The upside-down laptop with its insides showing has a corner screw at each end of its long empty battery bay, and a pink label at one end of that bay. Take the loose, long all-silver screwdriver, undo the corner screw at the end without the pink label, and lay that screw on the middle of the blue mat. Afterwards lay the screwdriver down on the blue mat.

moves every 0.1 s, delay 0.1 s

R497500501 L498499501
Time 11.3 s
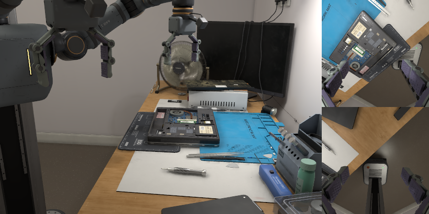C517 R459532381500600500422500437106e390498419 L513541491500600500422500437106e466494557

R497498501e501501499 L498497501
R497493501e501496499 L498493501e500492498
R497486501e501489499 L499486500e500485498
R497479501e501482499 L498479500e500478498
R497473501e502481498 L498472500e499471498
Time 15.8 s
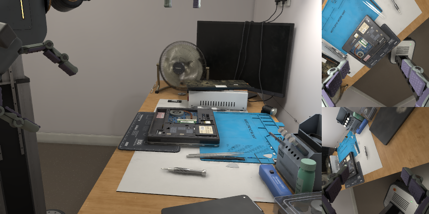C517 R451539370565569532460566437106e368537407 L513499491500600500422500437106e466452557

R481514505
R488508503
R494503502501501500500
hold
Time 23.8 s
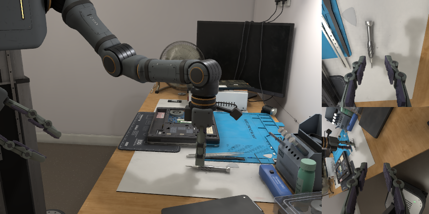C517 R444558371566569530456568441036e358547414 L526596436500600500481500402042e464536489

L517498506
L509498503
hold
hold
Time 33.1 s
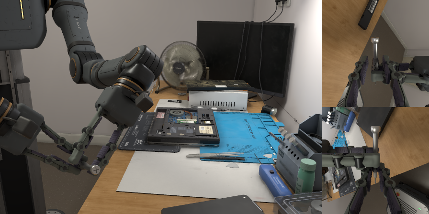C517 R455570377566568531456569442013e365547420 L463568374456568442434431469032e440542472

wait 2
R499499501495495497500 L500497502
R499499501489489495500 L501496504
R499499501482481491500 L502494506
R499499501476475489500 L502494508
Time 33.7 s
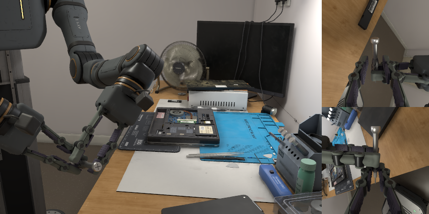C517 R455570377567568531466564431013e365547420 L463567374456568442434431469032e440542473

R499499501472471487500 L501493510
R500499501470470487500 L500494511
R500498501470470486500 L499494511
R500498501470470486500 L498495511
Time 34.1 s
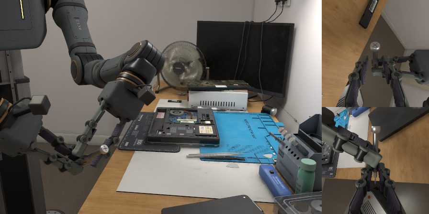C517 R455570377566568531497544410013e365547420 L464565377456568441434431469032e441543474

R499499501470469486500 L497496511
R499499501470469487500 L496497511
R499499501470469487500 L495499511
R499499501471470487500 L494500511
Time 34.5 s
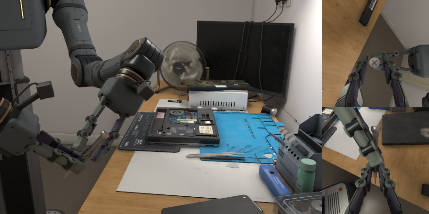C517 R455570377566568531539504408013e365547420 L463564381456568441434431469032e439546477

R499499501475475488500 L494500510
R499499501481480491500 L495500508
R499499501488488494500
L498499502
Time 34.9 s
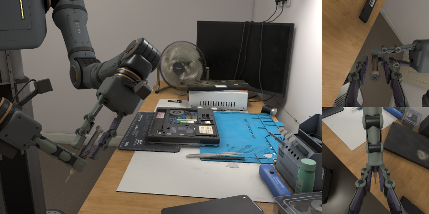C517 R455570377566568531560477423013e365547420 L461565383456568441434431469032e438548479

hold
hold
hold
L499499501500500499468
hold
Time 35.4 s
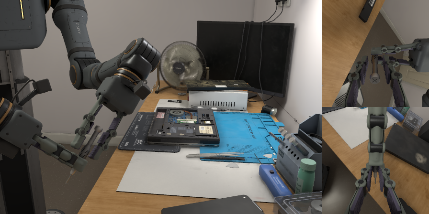C517 R455570377566568531561475425013e365547420 L461565383456568442434431469032e438548479

hold
hold
hold
hold
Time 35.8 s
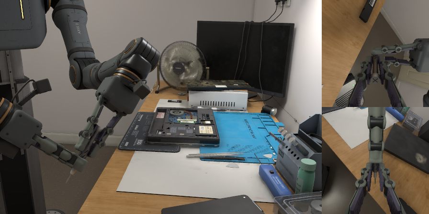C517 R455570377566568531561475425013e365547420 L461565384457569442434432468013e438548479

hold
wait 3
R499499501500500500523
hold
hold
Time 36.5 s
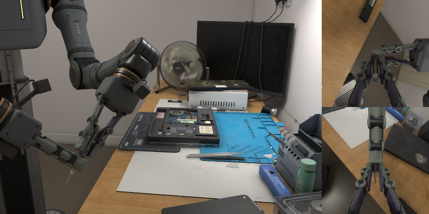C517 R455570377566568531561475425014e365547420 L461565384457569442434432469013e438548479

hold
hold
hold
hold
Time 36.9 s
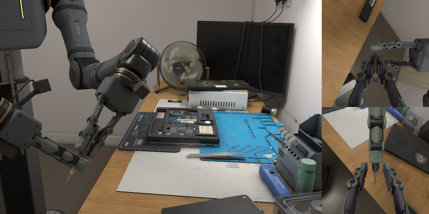C517 R455570377566568531561475425036e365547420 L461565383457569442434432469013e438548479

hold
R496495499 L503502504500501500500
R492491497 L506505508500502499500
R486484494 L512507516501504497500
R481479492 L515508525501507495500
R477476491 L518507536502511492500
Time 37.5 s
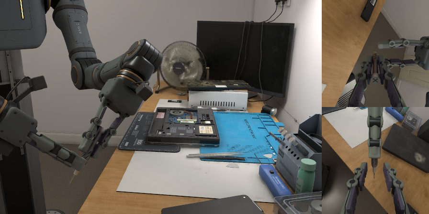C517 R452567376566568531561475425036e363547418 L464567386456570443432433470013e440548482

R476475491 L520505545504515490500
R480479492 L520503551505517488500
R485484494 L519501553505518487500
R491491497 L519501553504518485500
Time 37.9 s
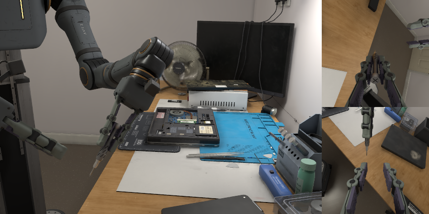C517 R445560372566568531561475425036e359548414 L470569401457577453420443480013e446550489

R495495499 L520500551503518484500
L521499547501517483500
L522499544500517483500
L522499543500516482500
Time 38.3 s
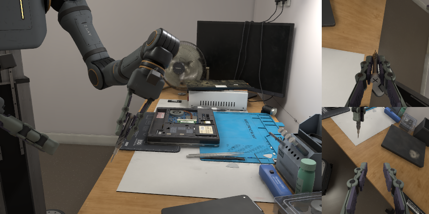C517 R444558372566568531561475425036e358547414 L477569418463585463409459496013e450551498

L521500543500516482500
L518501544501516483500
L515501546502517483500
L512502550504518485500
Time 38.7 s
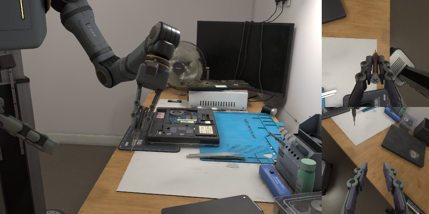C517 R444558372566568531561475425036e358547414 L484569432475592469403478514013e454551511

L509503554506518486500
L507505558508518488500
L504505561510518489500
L502505564512518490500
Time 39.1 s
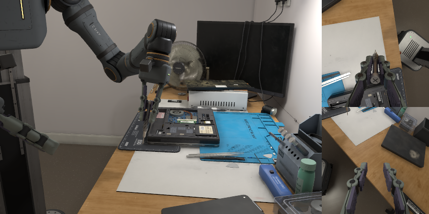C517 R444558372566568531561475425036e358547414 L488571450485597479406493533013e458548529

L501505565513517491500
L502507561512515492500
L502508554510514492500
L502509541507511494500
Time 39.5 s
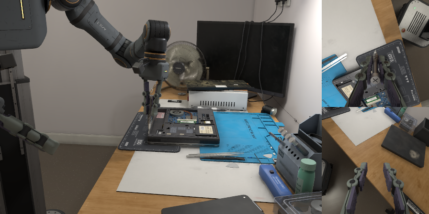C517 R444558372566568531561475425036e358547414 L489573471494600494413497550013e464533550

R499499500 L502509529505509495500
L501508517
L500506509
L499503504
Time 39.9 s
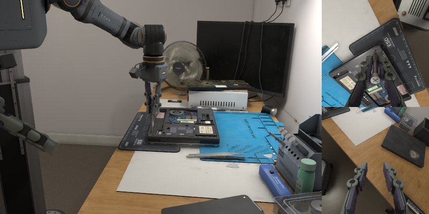C517 R444558372566568531561475425036e358547414 L489576480499600500418499558013e467523558

hold
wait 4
R498499500
L498498500
hold
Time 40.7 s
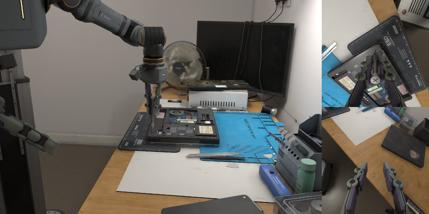C517 R444558372566568531561475425036e358547414 L490577481499600501418499558013e467522559

hold
hold
L498499501500520499500
L498499501499539500500
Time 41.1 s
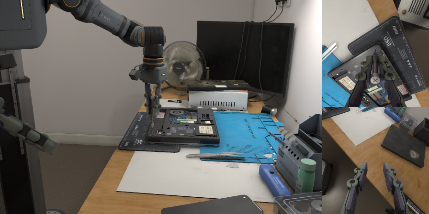C517 R444558372566568531561475425036e358547414 L489577480499600501418499558013e467522558

L498499501499554500500
L499498501499558500500
L499498501499559500500
L499498501499560500500
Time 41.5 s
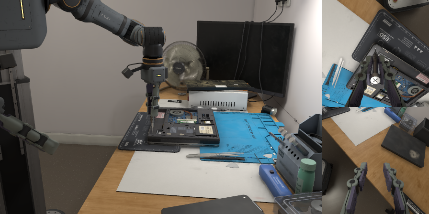C517 R444558372566568531561475425036e358547414 L489577480499600500466500594013e468521559

L499499501499560500500
L499499501499560500500
L498499501500560500500
L498498501500560500500
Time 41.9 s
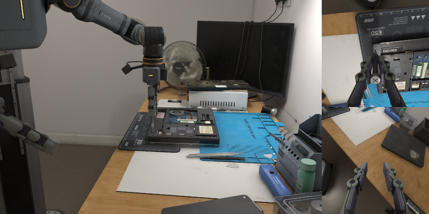C517 R444558372566568531561475425036e358547414 L489577481499600500534501594013e468520559

L498498501499560500500
L499498501499557500500
L499499501499541500500
hold
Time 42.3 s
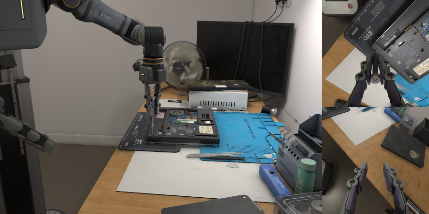C517 R444558372566568531561475425036e358547414 L489577481499600500585501552013e468521559

hold
hold
hold
L498499501500500499500
L497501501
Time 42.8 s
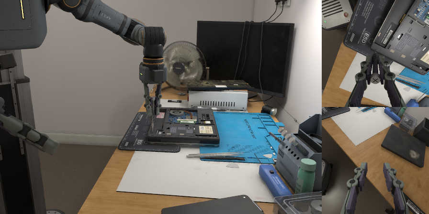C517 R444558372566568531561475425036e358547414 L489578480499600500591501542013e468521559

L497502501
L498503501
L499503501
L499503501
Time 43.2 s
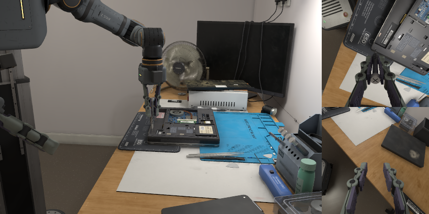C517 R444558372566568531561475425036e358547414 L489578480499600500591501542013e467522559

L498502501
L498502501500496499500
L499501501500477499500
L499500501500455499500
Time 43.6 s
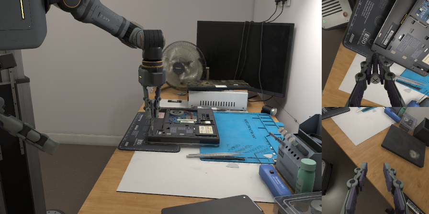C517 R444558372566568531561475425036e358547414 L489580480500600500590500544013e466524559

L499500501500437500500
L499500501500438500500
L499501501500475500500
L499501501500519500500
